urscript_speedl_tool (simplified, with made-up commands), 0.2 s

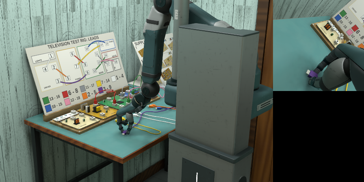R -48 683 1536, 1 100 3, -88 -1 48, 3, tips 15 34 125, 16 60 126, 6 43 74. Base. Camera 698, 0 31 95, 100 0 0

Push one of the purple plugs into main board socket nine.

speedl(in_tool([-0.004, 0.002, 0.002, 0.00, 0.29, 0.44]), a=5)
rq_move(254)
set_thumb([0.000, 0.011, -0.004])
set_index([0.000, -0.012, -0.004])
set_middle([0.000, 0.000, -0.015])
set_base([0.000, 0.000, 0.00])
